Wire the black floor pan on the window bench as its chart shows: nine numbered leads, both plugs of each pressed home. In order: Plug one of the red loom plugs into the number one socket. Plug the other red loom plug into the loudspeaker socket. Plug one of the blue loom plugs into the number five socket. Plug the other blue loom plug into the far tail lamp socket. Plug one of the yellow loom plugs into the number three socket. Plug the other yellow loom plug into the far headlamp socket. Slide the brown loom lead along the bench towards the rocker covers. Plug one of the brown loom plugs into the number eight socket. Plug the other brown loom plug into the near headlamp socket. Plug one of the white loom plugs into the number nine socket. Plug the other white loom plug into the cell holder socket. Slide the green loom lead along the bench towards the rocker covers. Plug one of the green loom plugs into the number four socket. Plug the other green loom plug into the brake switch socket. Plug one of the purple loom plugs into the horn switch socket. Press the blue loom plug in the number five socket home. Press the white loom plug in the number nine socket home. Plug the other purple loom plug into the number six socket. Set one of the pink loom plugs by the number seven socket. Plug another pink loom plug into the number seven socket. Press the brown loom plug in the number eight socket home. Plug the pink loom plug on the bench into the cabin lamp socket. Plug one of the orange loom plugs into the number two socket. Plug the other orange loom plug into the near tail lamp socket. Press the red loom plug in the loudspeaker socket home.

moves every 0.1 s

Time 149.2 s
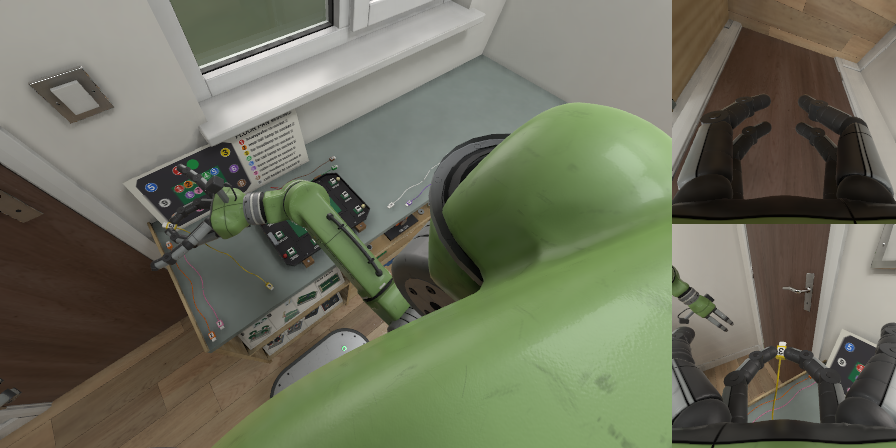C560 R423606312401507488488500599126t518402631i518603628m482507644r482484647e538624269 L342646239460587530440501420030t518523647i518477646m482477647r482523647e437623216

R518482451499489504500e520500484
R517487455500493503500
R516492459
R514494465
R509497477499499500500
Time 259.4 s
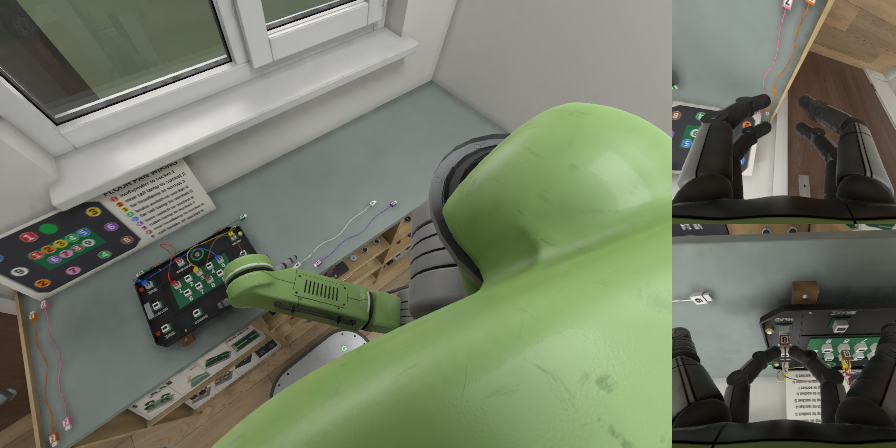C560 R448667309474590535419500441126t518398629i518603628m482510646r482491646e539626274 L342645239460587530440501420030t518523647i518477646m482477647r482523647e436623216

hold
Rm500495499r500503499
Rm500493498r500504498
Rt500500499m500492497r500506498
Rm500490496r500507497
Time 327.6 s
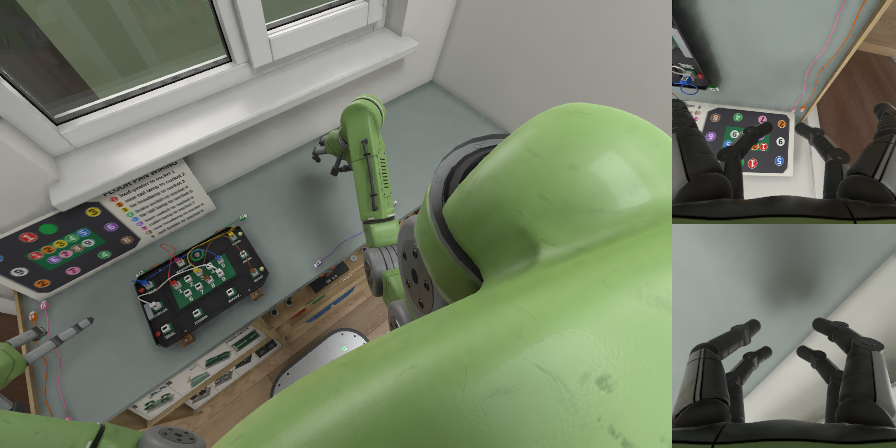C560 R495649390474589538410464524053t518469647i518538646m482523646r482477647e527628299 L350645260465587535431501428126t518598631i518396628m482479646r482522646e436631220

R470503497491524512500t500507500i500488500 L482500487500497501500
R470502496491524511500t500505500i500488500 L491499494
R470500495491524511500t500503499i500496499m500495499r500505499
R470498494492524511500t500514496i500484496m500481494r500519494
R470497493492524511500t500502500i500497500m500500501r500499500
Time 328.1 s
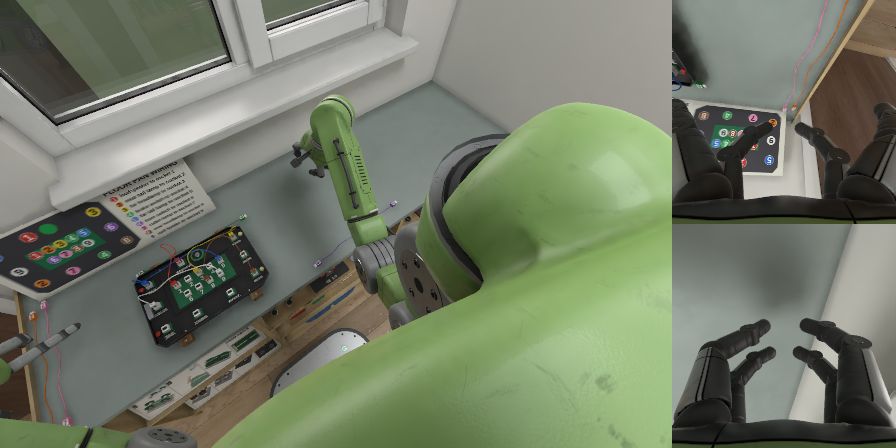C560 R479650387473590536437456564025t518481645i518522645m482514644r482486644e523626300 L346645257464587534432500427126t518598631i518396628m482479646r482522646e433631220

R470497492491524511500t500505499i500491498m500495498r500505498
R470497492491524511500t500494502i500503502m500511503r500489503
R470497491491524510500m500507501
R469497489492524510500m500507502
R470498488492525510500
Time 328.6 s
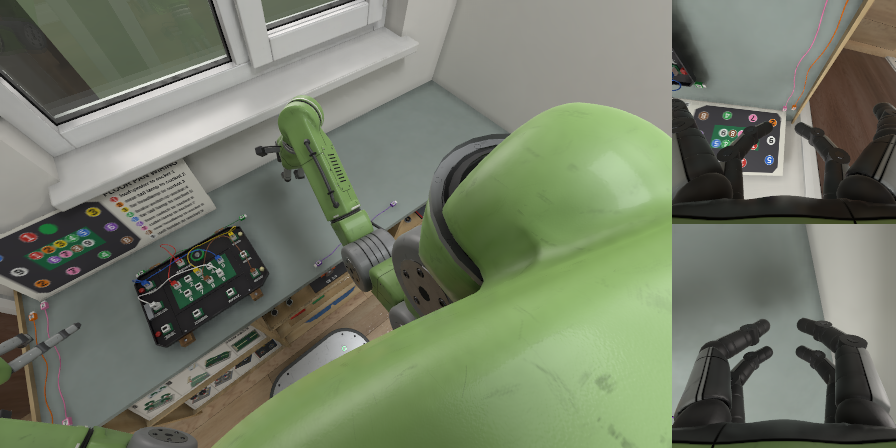C560 R463649383472590533479460589030t518477646i518523646m482522646r482477647e517622301 L346645257463587534432500427126t518598631i518396628m482479646r482522646e433631220

R470499487491525510500r500499500
R471499486491525510500
R470500485492525510500
R471502484492525510500
R471504483491524510500
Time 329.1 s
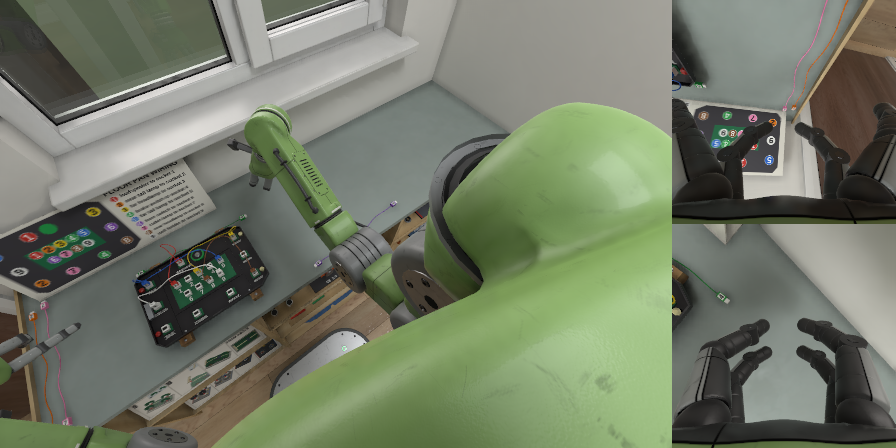C560 R447649375472590532527476593030t518477646i518523646m482523647r482477647e512619300 L346645257463587534432500427126t518598631i518396628m482479646r482522646e433631220

R471507482491524509500
R471511481492525509500
R472517480492525510500
R473521479492525510500
R476524480493523509500
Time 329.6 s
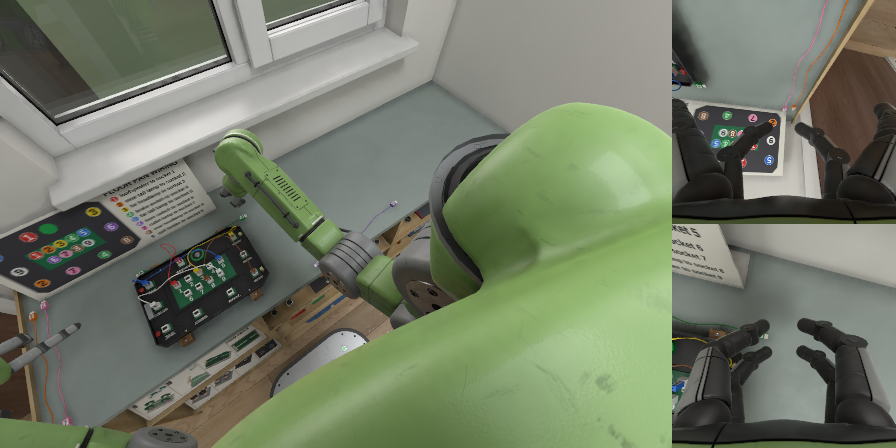C560 R432657365471591531567496574030t518477646i518523646m482523647r482477647e508619297 L346645257463587534432500427126t518598631i518396628m482479646r482522646e433631220

R479525481494520508500
R485524486495515506500
R490522490497510504500
R495517495498505502500
R499511498
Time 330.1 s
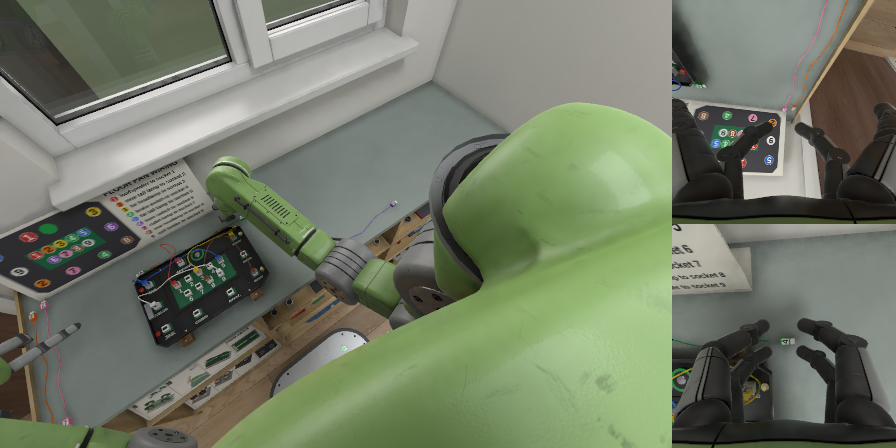C560 R426669360471591531581506559030t518477646i518523646m482523647r482477647e506622295 L346645257463587534432500427126t518598631i518396628m482479646r482522646e433631220

R501504500500500501500
hold
hold
R501500499
hold
hold
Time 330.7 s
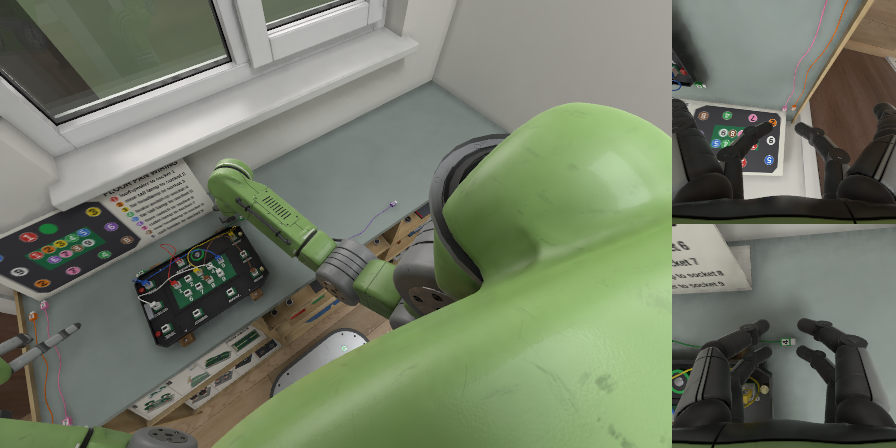C560 R426670360471591531581506559030t518477646i518523646m482523647r482477647e506622295 L346645257463587534432500427126t518598631i518396628m482479646r482522646e433631220

R501499500
hold
hold
hold
R502499500
R502500501 L502499500
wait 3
R501501501
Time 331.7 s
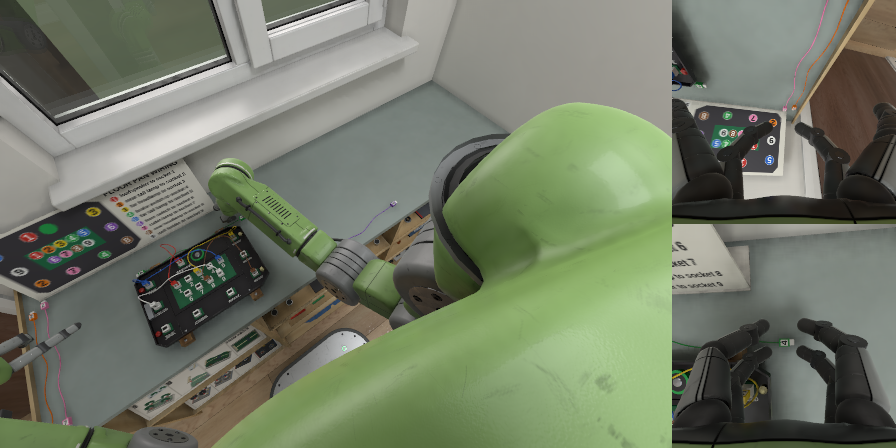C560 R426670360471591531581506559030t518477646i518523646m482523647r482477647e506622295 L346645257463587534432500427126t518598631i518396628m482479646r482522646e433631220

R500504503
R499508505
R499510506
R500510504
R501509502
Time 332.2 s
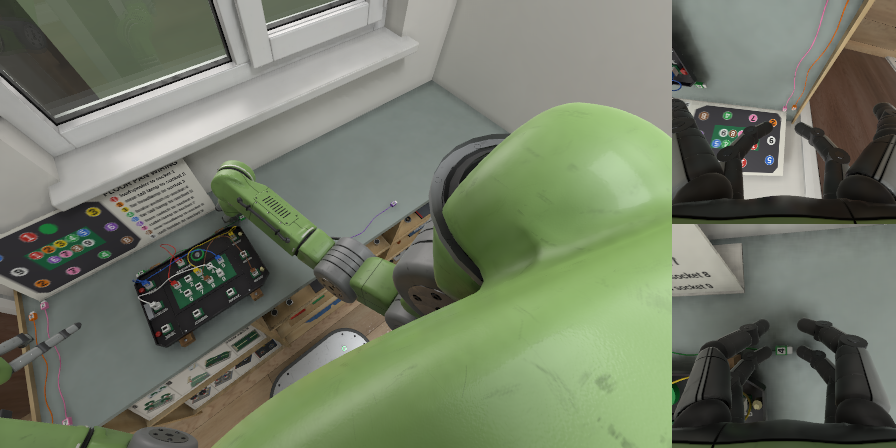C560 R426674362471591531581506559030t518477646i518523646m482523647r482477647e505623296 L347645257463587534432500427126t518598631i518396628m482479646r482522646e433631220

R501506500
R501504500
hold
hold
hold
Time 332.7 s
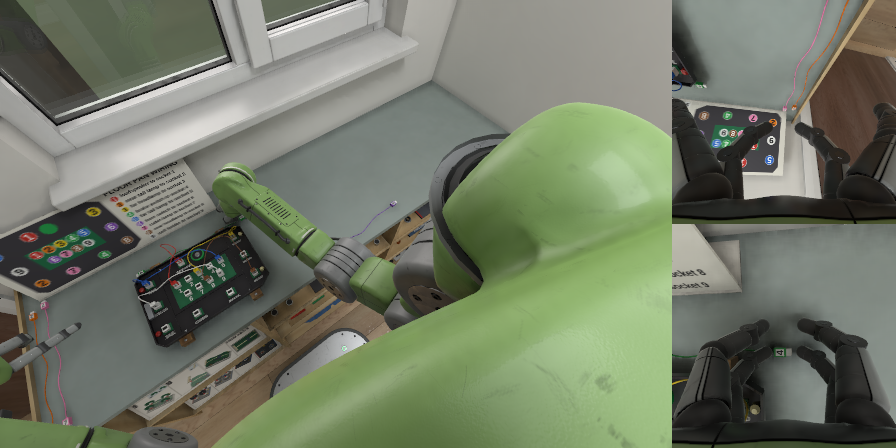C560 R425676363471591531581506559030t518477646i518523646m482523646r482477647e505623296 L346645258463587534432500427126t518598631i518396628m482479646r482522646e433631220

Rm500495500r500509501
Rm500492502
Rr500510500
R501501499r500509499
Rr500513497
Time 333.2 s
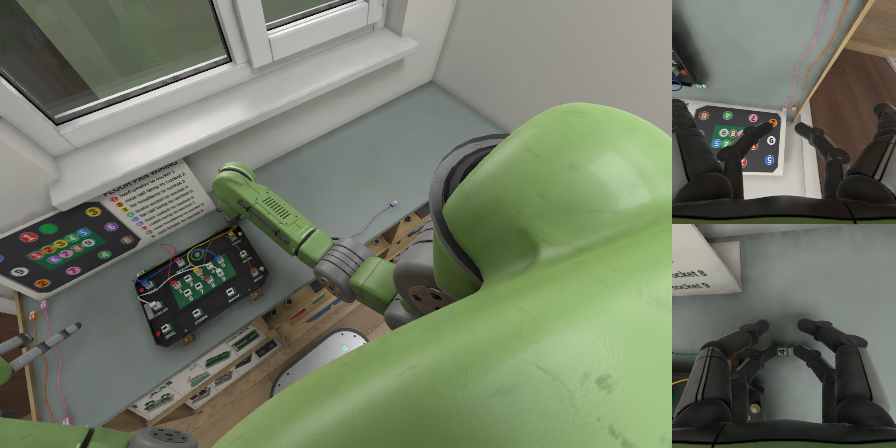C560 R425675363471590531581506559030t518477646i518523646m482519649r482484648e505623296 L346645258463587534432500427126t518598631i518396628m482479646r482522646e433631220

hold
hold
Rm500495499r500509498
Rr500508498
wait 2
R503503504
R505503509
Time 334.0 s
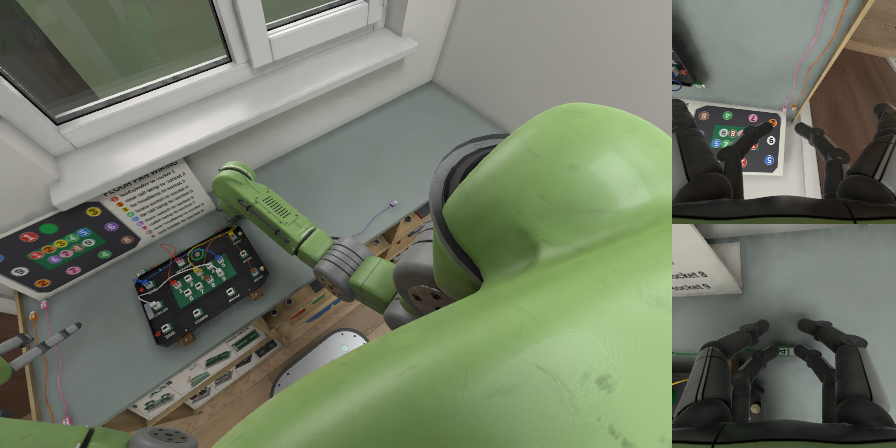C560 R425675364471590531581506559030t518477646i518523646m482520649r482486649e505623297 L346645258463587534432500427126t518598631i518396628m482479646r482522646e433631221

R509502517
R512502523
R515501526
R518501526m499495499
R521501524m499495499
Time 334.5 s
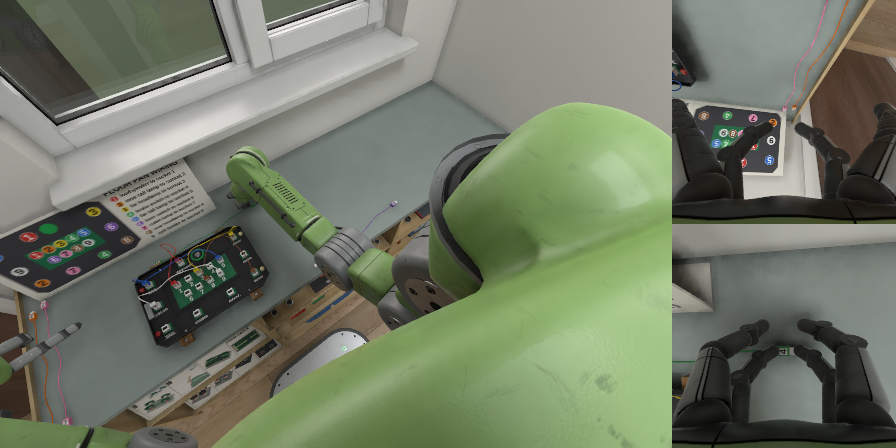C560 R432675375470591530581506559030t518477646i518523646m482520649r482486649e505622301 L346645258463587534432500427126t518598631i518396628m482479646r482522646e433631220

R523501523m499495499
R525501521
R527501519
R528501518
R528501518
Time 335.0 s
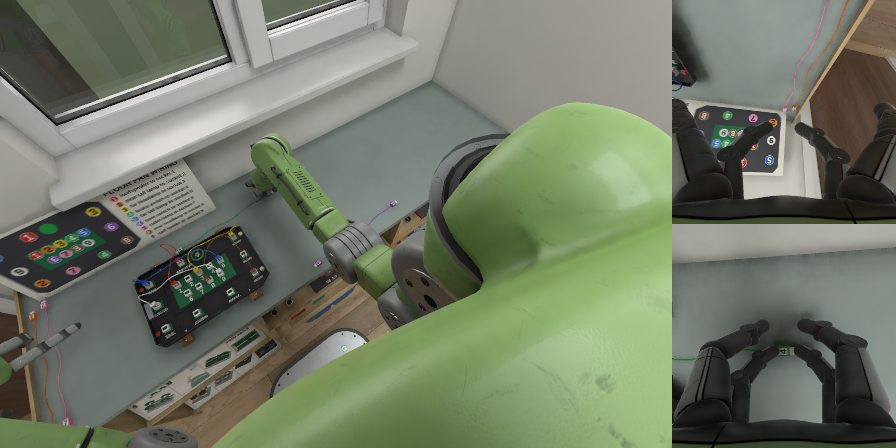C560 R444675386470590531580507559030t518477646i518523646m482520649r482486649e509622305 L346645258463587534432500427126t518598631i518396628m482479646r482522646e433631220

R527501518
R528501517
R528501516
R529501516
R529502516
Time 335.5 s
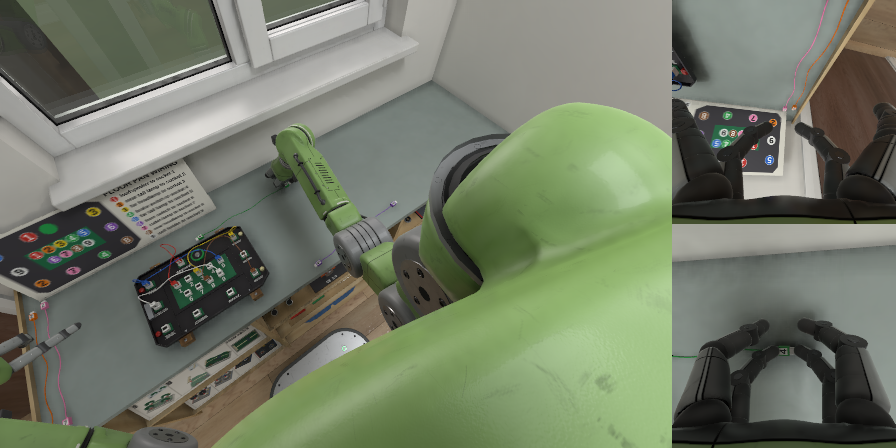C560 R458675394470590531581507559030t518477646i518523646m482520649r482486649e513622308 L346645258463587534432500427126t518598631i518396628m482479646r482522646e433631220

R529502516
R529501515500500500500
R530501515
R530502515
R529502514
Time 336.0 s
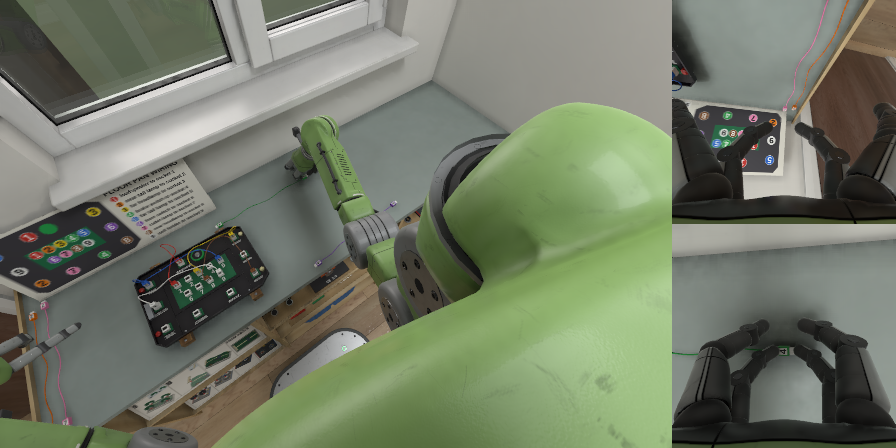C560 R471675403470590531580507559030t518477646i518523646m482519649r482486649e518621311 L346645258463587534432500427126t518598631i518396628m482479646r482522646e433631220

R529501514
R529501515
R529502515 L501499500
R529502514
R528502513
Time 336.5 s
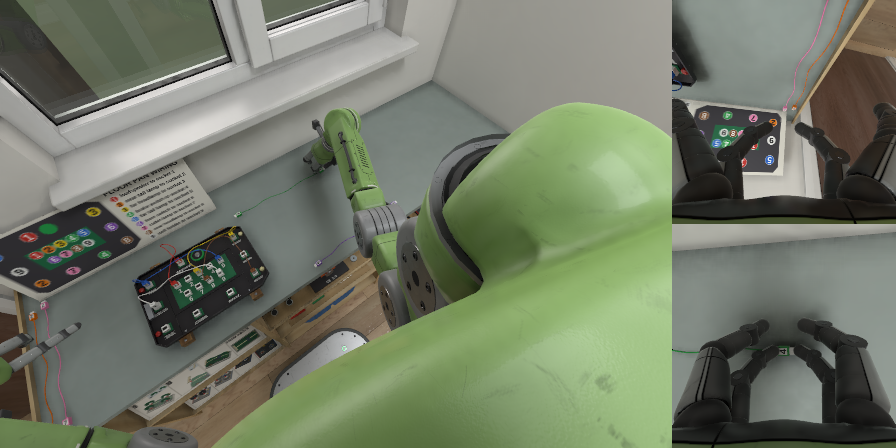C560 R486675410470590531580507559030t518477646i518523646m482519649r482486649e522620316 L346645258463587534432500427126t518598631i518396628m482479646r482522646e433631220

R527502513
R527502513
R526502512
R524502511
R522503510
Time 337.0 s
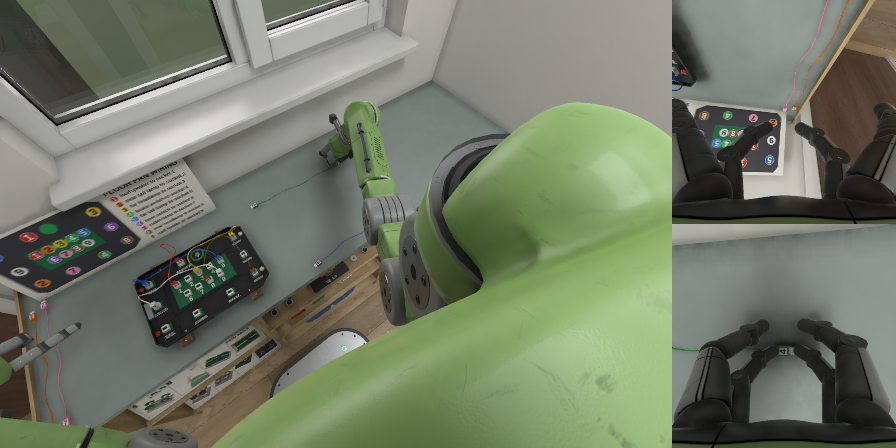C560 R498675417470590531580507559030t518477646i518523646m482519649r482486649e526618321 L346645258463587534432500427126t518598631i518396628m482479646r482522646e433631220

R517503508
R512503505
R507503502
hold
hold
hold
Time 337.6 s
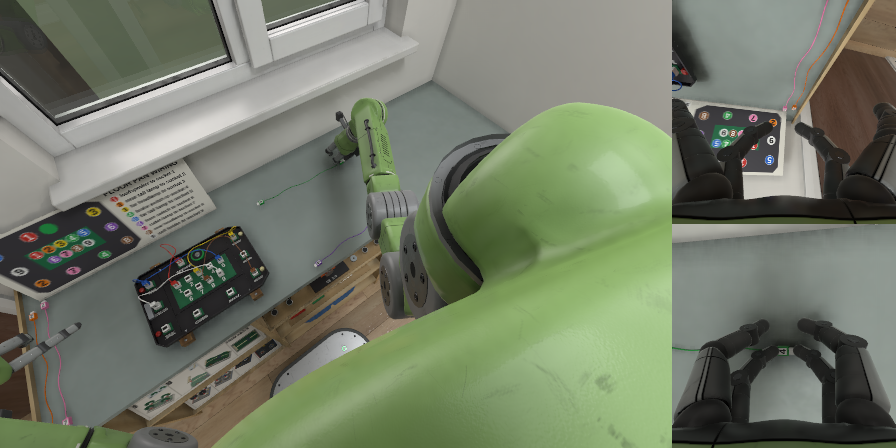C560 R502675419470590531580507559030t518477646i518523646m482519649r482486649e528617323 L346645258463587534432500427126t518598631i518396628m482479646r482522646e433631220

Rm500503500r500489500
Rm500504500r500491499
Rm500506500r500491499
Rm500508501r500493500
Rm500510503r500499501
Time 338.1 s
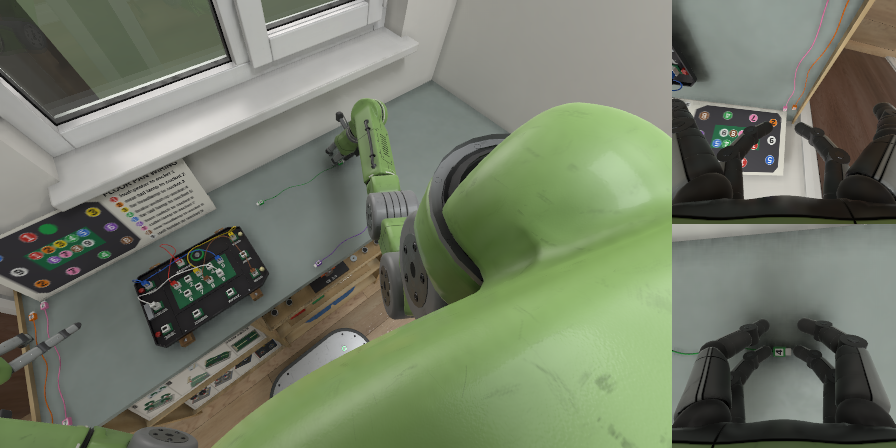C560 R502675419470590531580506559030t518477646i518523646m482519648r482475648e528617323 L346645257463587534432500427126t518598631i518396628m482479646r482522646e433631220

Rm500510503r500502501
Rm500509503
Rm500508503r500503500
Rm500506503
Rm500505503
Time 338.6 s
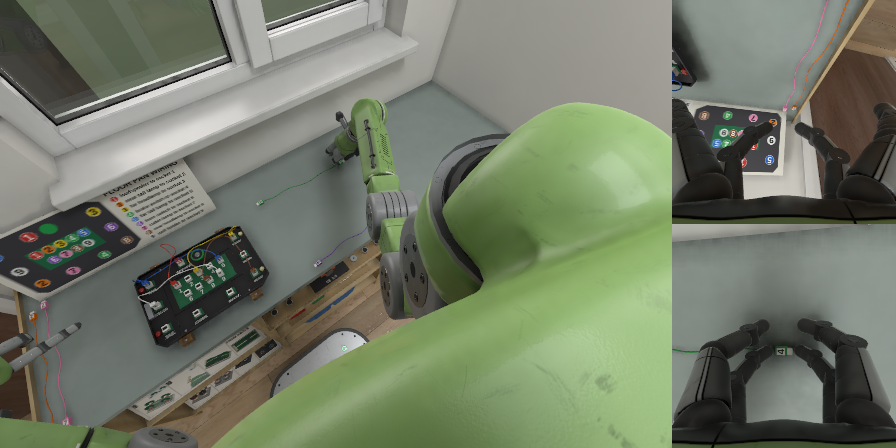C560 R502675419470590531581506559030t518477646i518523646m482520649r482478649e528617323 L346645258463587534432500427126t518598631i518396628m482479646r482522646e433631220

Rm500506503
Rm500507502
hold
Rt500497500i500503500m500508499r500500499
Rt500477500i500515501m500500498r500505498
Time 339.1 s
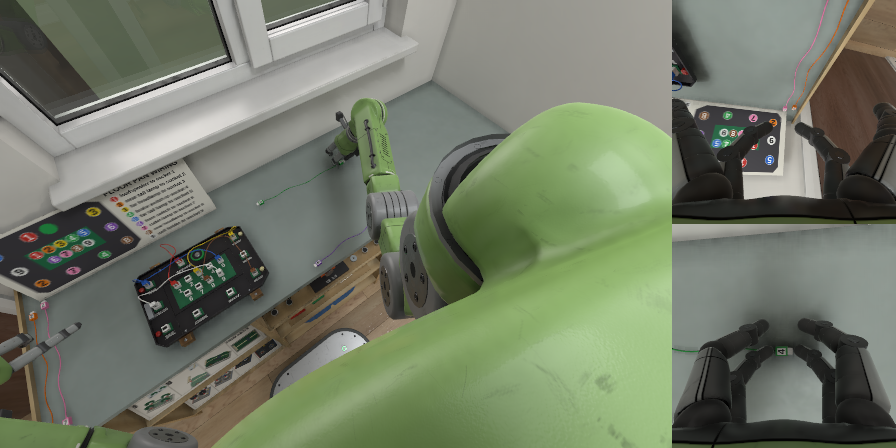C560 R502675419471590531581506559033t518475647i518524646m482520648r482479648e528617323 L346645258463587534432500427126t518598631i518396628m482479646r482522646e433631220

Rt500471501i500518502m500500497r500505498
Ri500518502m500496497
Rt500478498i500519500m500493496
Rt500475495i500519499m500490497
Rt500478495i500519498m500489498r500503499
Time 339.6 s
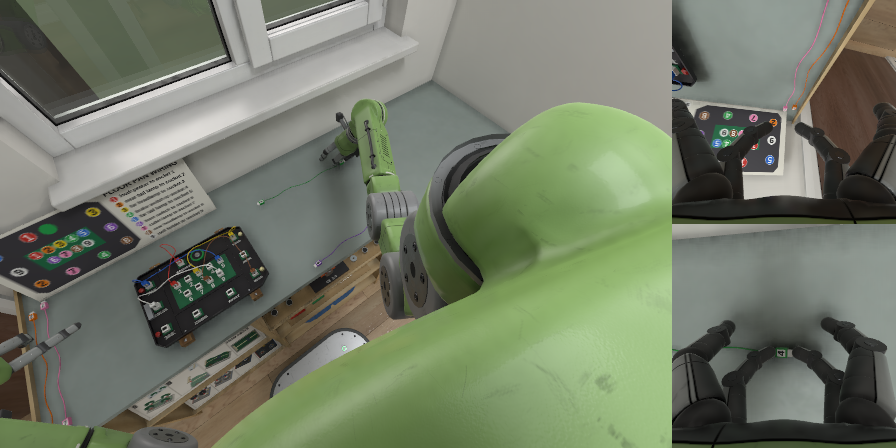C560 R502676419470590531580506559104t518433645i518553648m482517645r482481647e528617323 L346645257463587534432500427126t518598631i518396628m482479646r482522646e433631220

Rt500484496i500519497m500491501r500505499
Rt500488496i500519495r500508497
Rt500490497i500518494m500493501r500511496
Rt500491497i500518493m500495501r500515495
Rt500492498i500515494m500497500r500516495
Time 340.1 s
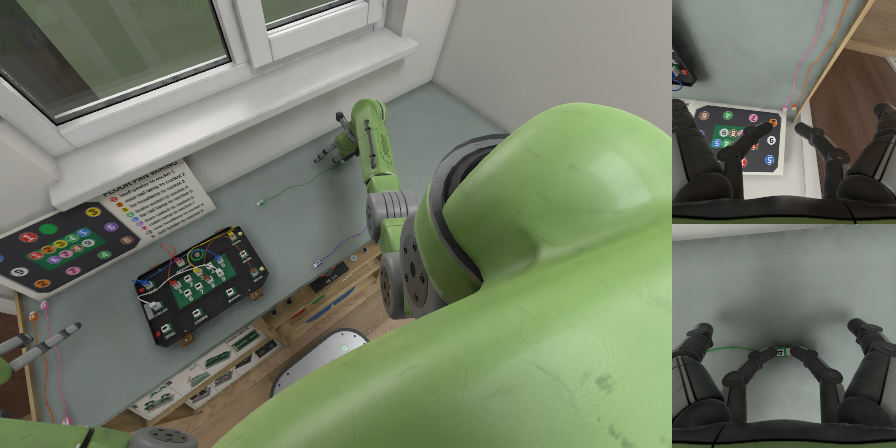C560 R502675419470590531581506559126t518415639i518580641m482515649r482485646e528617323 L346645258463587534432500427126t518598631i518396628m482479646r482522646e433631220

hold
Rt500492496i500508496m500503498r500497502
R501501500t500490493i500507496m500507498r500493502
R501497500t500489492i500506497m500508498r500490503
R500491498501499500500t500492494i500505498m500503498r500488504
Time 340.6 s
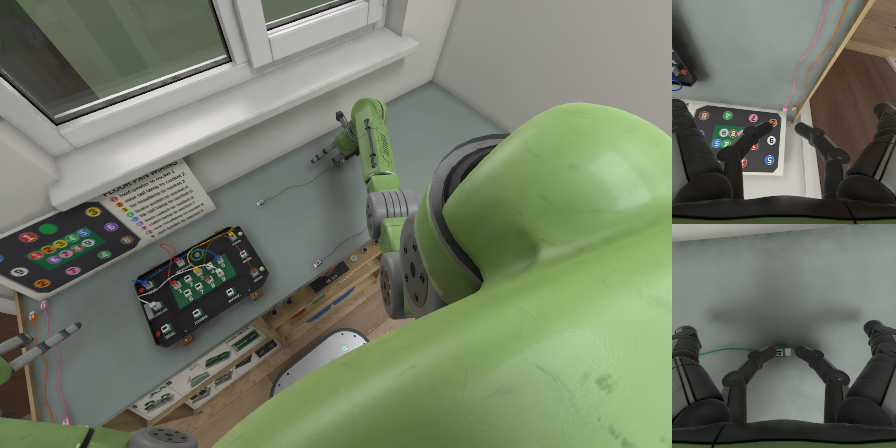C560 R502675419470591530580507559126t518401632i518592635m482522647r482481647e528617323 L346645257463587534432500427126t518598631i518396628m482479646r482522646e433631220

R498481494501497501500t500495496i500504498m500497499r500491503
R496471488501495503500t500496497i500504498m500494500r500501500
R493461480502491505500t500498498i500505497r500507498
R490458471502486507500
R485459463503482508500t500501501i500504497r500505498
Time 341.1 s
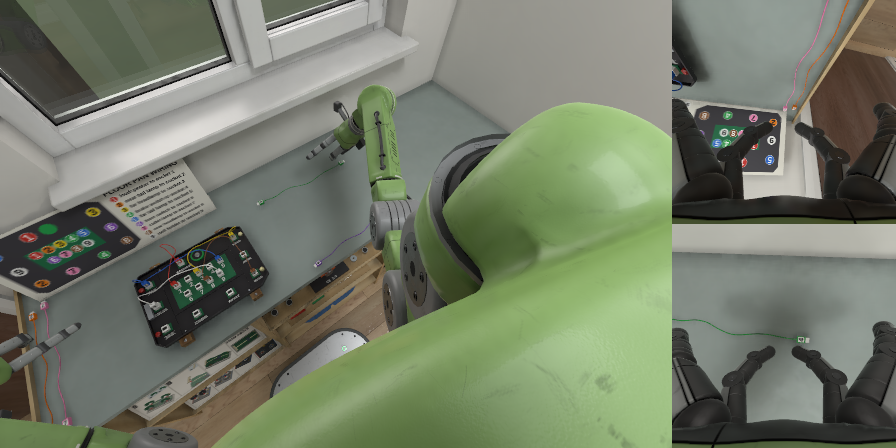C560 R498658409459587528570510571126t518397628i518598632m482517646r482482647e529616317 L346645257463587534432500427126t518598631i518396628m482479646r482522646e433631220

R481465460503479510500t500502501i500504497
R477473459503476511500
R475481461503475512500i500503498r500501500
R471488464503475512500t500502501i500503498
R468494468503475512500t500503502i500502499
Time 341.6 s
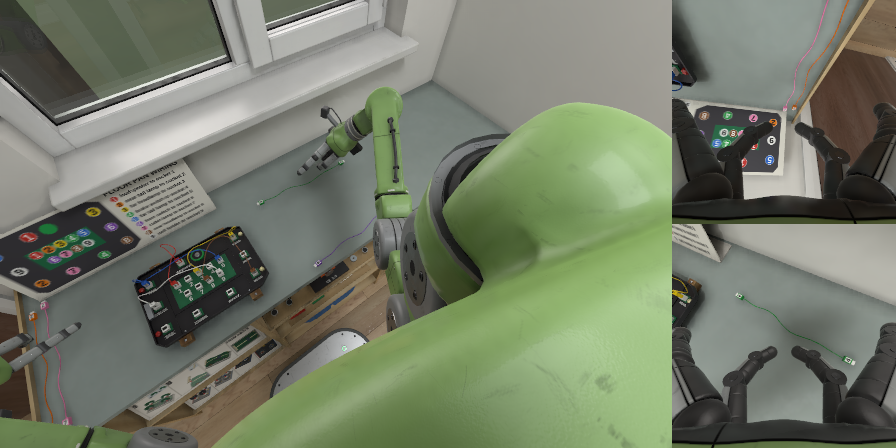C560 R482647388433574510529514595126t518400630i518604628m482516646r482484647e530616306 L346645258463587534432500427126t518598631i518396628m482479646r482522646e433631220

R465498472503474512500
R462502475503474512500
R459504480504474513500
R457510484504475513500
R455517489503476512500
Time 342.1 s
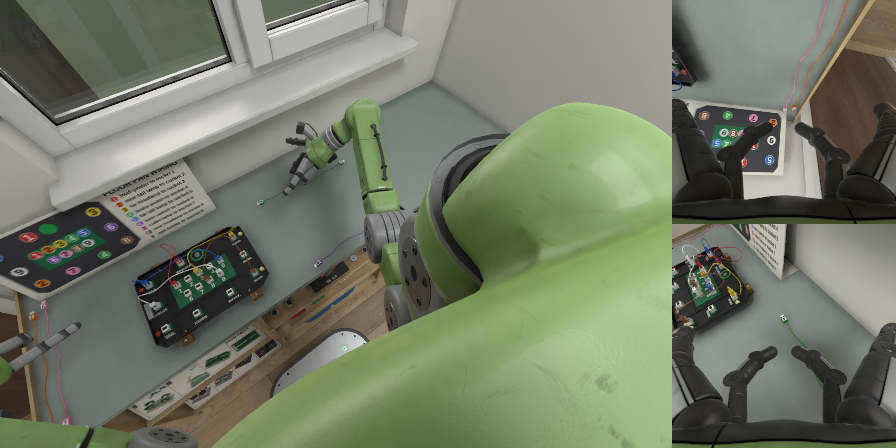C560 R463649378422560484487509599126t518402631i518604628m482516646r482484647e526617311 L346645258463587534432500427126t518598631i518396628m482479646r482522646e433631220

R455524492503477511500
R457530496504480510500
R464532498503484509500
R474531498502488506500
R484525499502493504500
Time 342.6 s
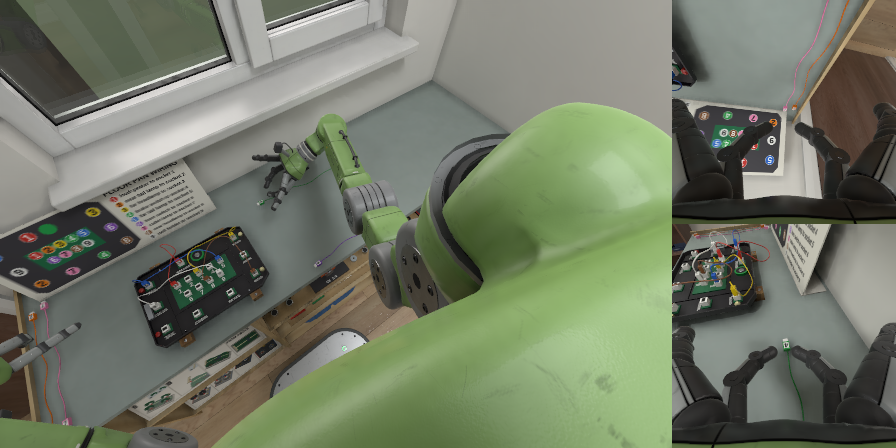C560 R445665375422550462457502590126t518402631i518604628m482516646r482484647e517615326 L347645257463587534432500427126t518598631i518396628m482479646r482522646e433631220

R492517499502497502500
R498510499
hold
hold
hold
hold
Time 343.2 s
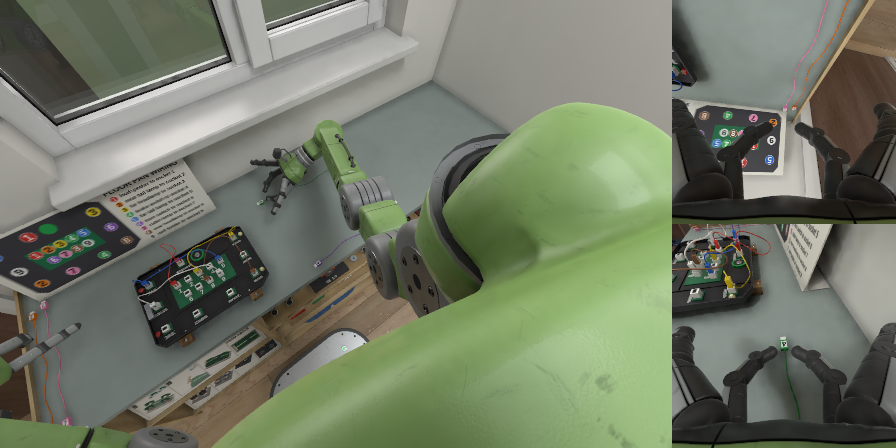C560 R444668375422549461456500590126t518402631i518604628m482516646r482484647e515615329 L347645257463587534432500427126t518598631i518396628m482479646r482522646e433631220

hold
R498502498500501500500
R495505497500502499500
R492509495500503499500
R491511494501504500500
R492512494501503500500
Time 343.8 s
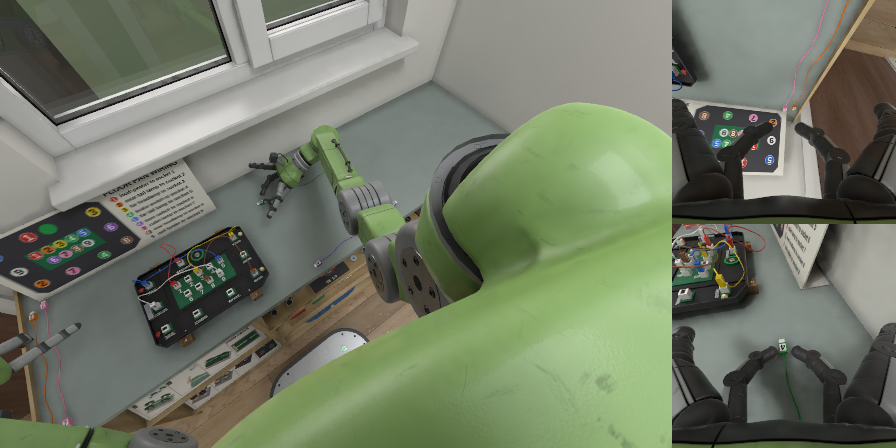C560 R441672374421550464459500591126t518402631i518604628m482516646r482484647e515618326 L347645257463587534432500427126t518598631i518396628m482479646r482522646e433631220

R495510496501502500500
R498507498
R499504499500501500500
hold
hold
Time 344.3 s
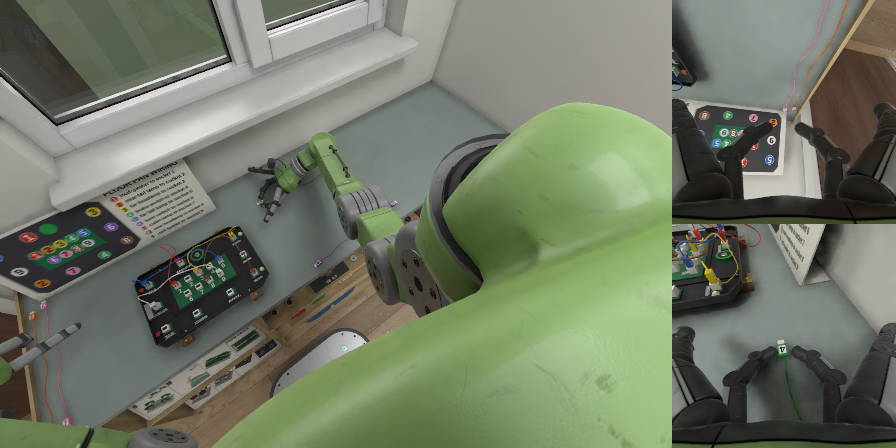C560 R439675374420550466461500592126t518402631i518604628m482516646r482483647e514619326 L346645257463587534432500427126t518598631i518396628m482479646r482522646e433631220

Rr500501500
hold
Rm500490499r500509500
Rm500486496r500515495
hold
R501502499
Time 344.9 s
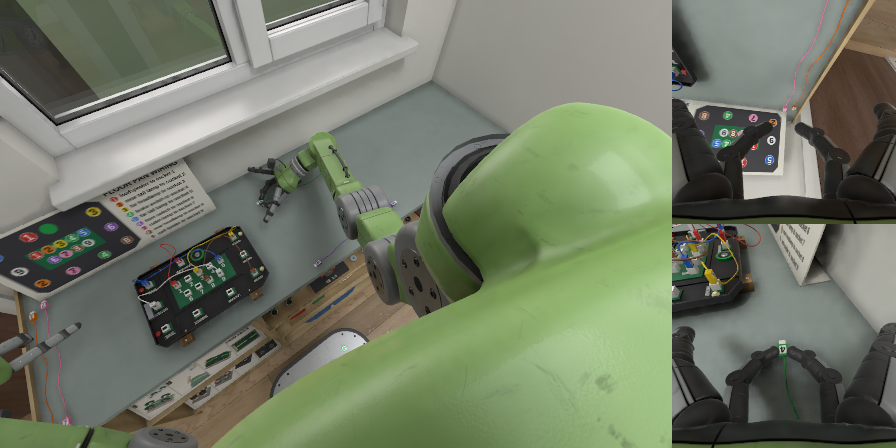C560 R439675373420550466461500592126t518402631i518604628m482510646r482487646e514619326 L346645258463587534432500427126t518598631i518396628m482479646r482522646e433631220

Rr500511495
hold
Rr499510496
Rr499510496
Rr499510496
Rr499510497
Rr499510497
Rr499509497
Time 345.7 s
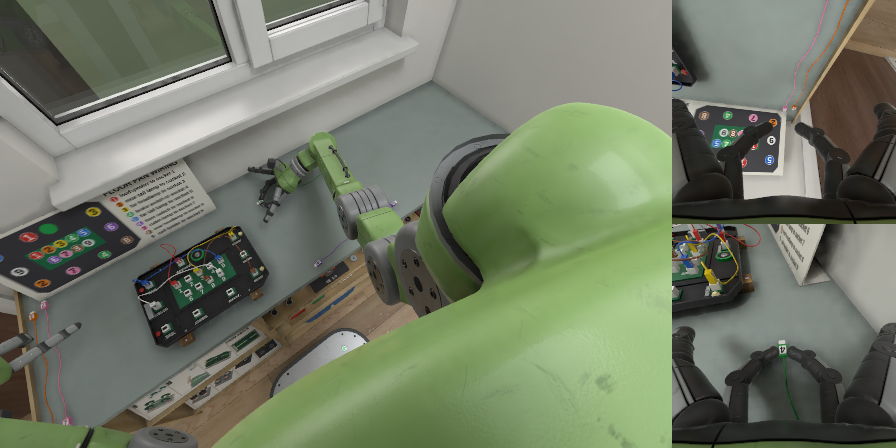C560 R439675373420550466461500592126t518402631i518604628m482510646r482486646e514619326 L346645258463587534432500427126t518598631i518396628m482479646r482522646e433631220

Rr499509497
R501501499r499509497
R501498499r499509497
R501494498m501492496r498509497
R501485495502498499500m501491496r498509497
R501476490504495498500m501492496r498509496
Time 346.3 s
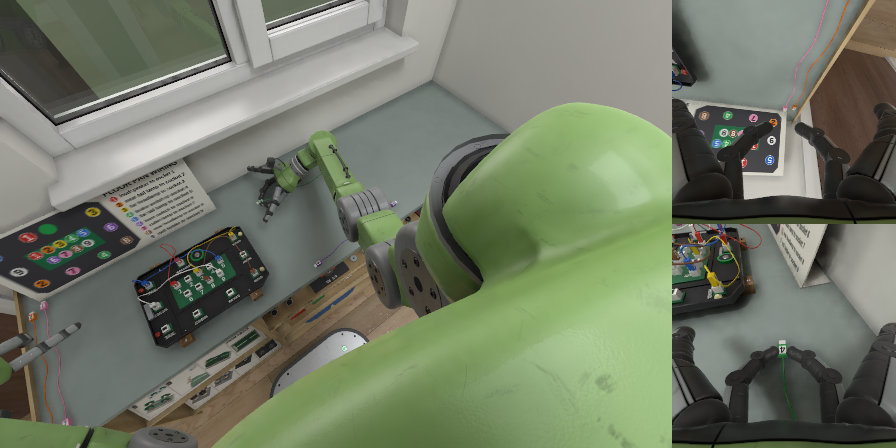C560 R439673372421551466460500592126t518402631i518604628m482510645r482486647e514619323 L347645257463587534432500427126t518598631i518396628m482479646r482522646e433631220

R500467482508491497500m501492497r498509496
R500463473511487495500m501492497r498509496
R499461465514482494500m501492497r498509497
R499463461516479493500m501492497r498509497
R498470460518478492500
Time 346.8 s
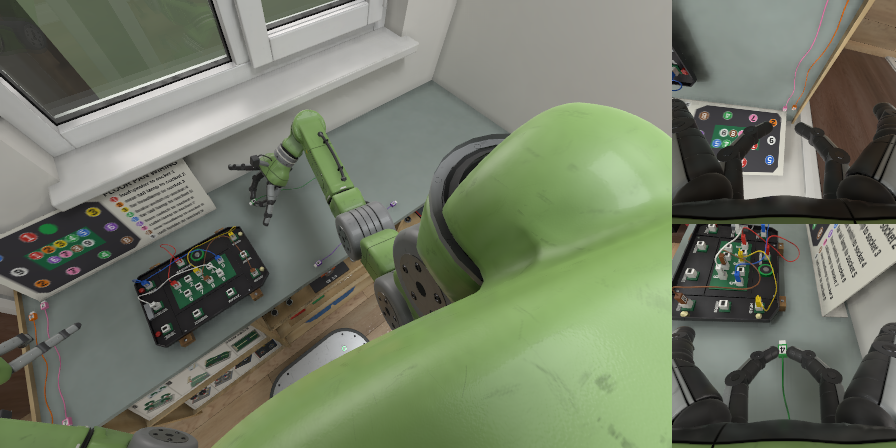C560 R439655359435566462439485578126t518402631i518604628m482510645r482486647e514617313 L346645257463587534432500427126t518598631i518396628m482479646r482522646e433631220

R498476460518478492500
R497484461518478493500
R496489462518478493500
R495495464519478493500
R494497465519478494500
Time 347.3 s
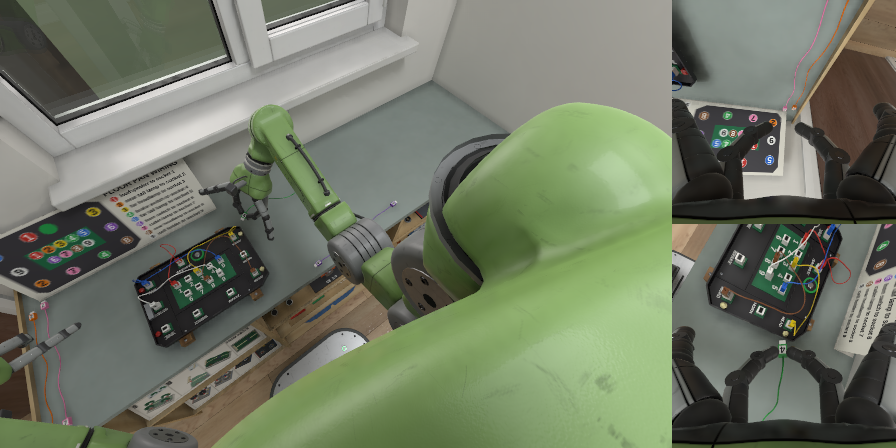C560 R438648339458585468413474543126t518402631i518604628m482510645r482486647e511615301 L346645257463587534432500427126t518598631i518396628m482479646r482522646e433631220

R493500467519479495500
R491501469520479495500
R490502471520480495500
R489502472520480496500
R488502474521480496500
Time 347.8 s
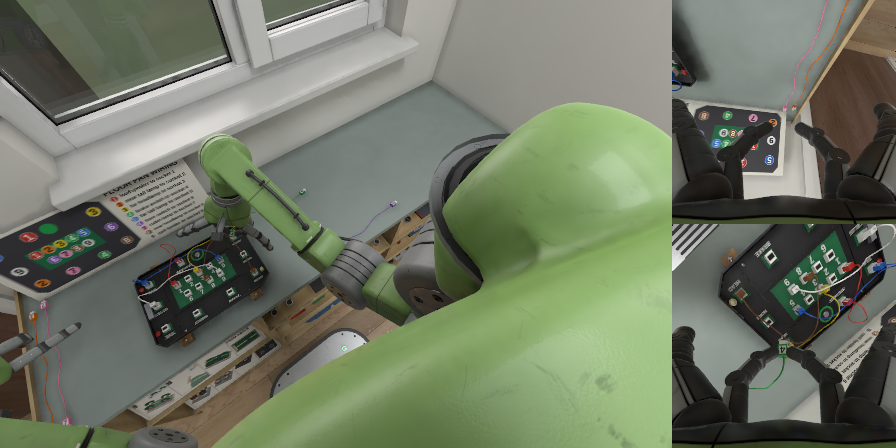C560 R434649324474596489403474499126t518402631i518604628m482510645r482486647e509619291 L346645258463587534432500427126t518598631i518396628m482479646r482522646e433631220

R487504476521480497500
R484504479521481498500
R482504482522482498500
R480502484523483499500
R479502486522483499500
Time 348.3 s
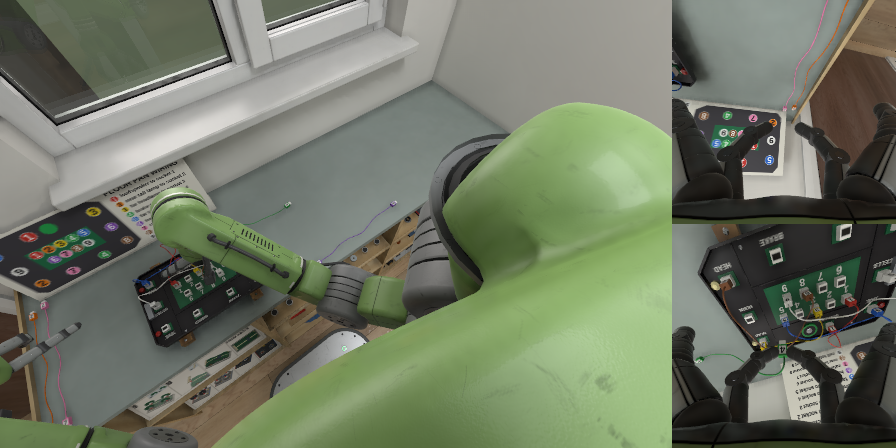C560 R425651315478595520410487459126t518402631i518604628m482510645r482486647e505625283 L346645258463587534432500427126t518598631i518396628m482479646r482522646e433631220

R481502490519485500500
R484502493515488500500
R490502496510493501500
R495502497506496501500
R498501499503498501500
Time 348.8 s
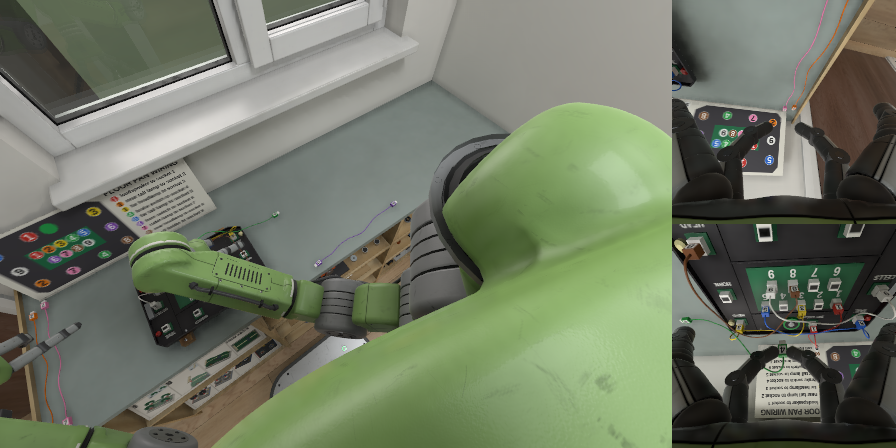C560 R417652312473589537419500441126t518402631i518604628m482510645r482486647e504629279 L347645258463587534432500427126t518598631i518396628m482479646r482522646e433631220

hold
hold
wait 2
R502503499500501501500
R502507499499502502500
R502513499499502503500
